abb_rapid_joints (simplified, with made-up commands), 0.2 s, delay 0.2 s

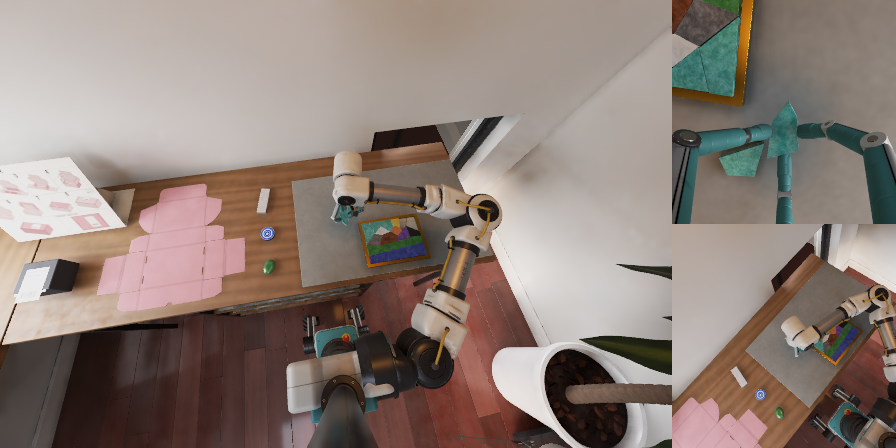R joints 110 41 -85 117 103 -97 8, 553 -109 932, 1 1 -100, 35 94 1, 27, tips 0 -21 199, 17 11 199, -16 10 199. Torso joints 226. Base. Camera 179 -16 1724, 39 -6 -92, -17 -99 0
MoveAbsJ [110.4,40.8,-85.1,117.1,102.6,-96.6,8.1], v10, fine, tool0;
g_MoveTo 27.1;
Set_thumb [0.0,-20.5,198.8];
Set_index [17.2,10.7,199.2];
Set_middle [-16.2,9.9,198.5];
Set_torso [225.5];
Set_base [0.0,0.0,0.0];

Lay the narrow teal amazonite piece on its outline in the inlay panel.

MoveAbsJ [110.8,60.7,-85.5,123.5,102.5,-99.2,9.3], v400, fine, tool0;
g_MoveTo 12.4;
Set_thumb [0.0,-7.0,195.3];
Set_index [0.7,-1.7,192.7];
Set_middle [-1.7,0.4,193.1];
Set_base [-0.1,0.2,0.0];
